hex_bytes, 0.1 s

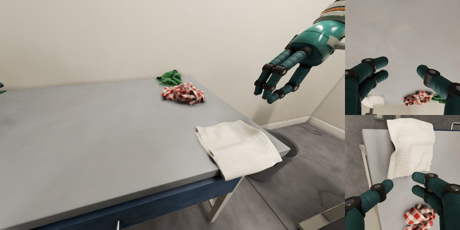R 236 116 260, -47 88 -12, -84 -48 -24, 28, tips 0 -23 146, 12 22 147, -12 22 147. L -381 82 214, 34 92 20, -29 -9 95, 43, tips 0 31 146, 12 -30 147, -12 -30 146. Base. Head -14 34. Camera 983, 0 56 83, 100 0 0

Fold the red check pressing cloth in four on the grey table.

7028297ED8AA8127BCC7B800800800800800800800800800800800800800800800A83800800800800800800800800800800800800800800
